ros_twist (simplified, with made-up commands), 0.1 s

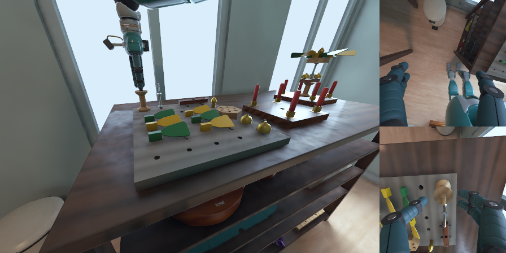R 666 -178 118, 0 0 -100, 97 -23 -1, 60, tips 0 -39 145, 12 38 147, -12 38 146. L 472 243 299, 0 0 -100, 0 -100 0, 126, tips 0 75 145, 12 -74 147, -12 -74 147. Base. Head -35 25. Camera 175 -53 171, 74 -52 -42, -57 -82 0

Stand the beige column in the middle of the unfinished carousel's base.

right_twist: {linear: {x: -0.002, y: -0.004, z: -0.045}, angular: {x: 0.00, y: 0.00, z: 0.00}}
right_gripper: {position: 0.059}
right_thumb: {thumb_x: 0.000, thumb_y: 0.023, thumb_z: 0.000}
right_index: {index_x: 0.000, index_y: -0.022, index_z: 0.002}
right_middle: {middle_x: 0.000, middle_y: -0.020, middle_z: 0.000}
left_twist: {linear: {x: 0.000, y: 0.000, z: 0.000}, angular: {x: 0.00, y: 0.00, z: 0.00}}
left_gripper: {position: 0.126}
left_thumb: {thumb_x: 0.000, thumb_y: 0.000, thumb_z: 0.000}
left_index: {index_x: 0.000, index_y: 0.000, index_z: 0.000}
left_middle: {middle_x: 0.000, middle_y: 0.000, middle_z: 0.000}
cmd_vel: {linear: {x: 0.000, y: 0.000}, angular: {z: 0.00}}
head: {pan: 0.00, tilt: 0.00}
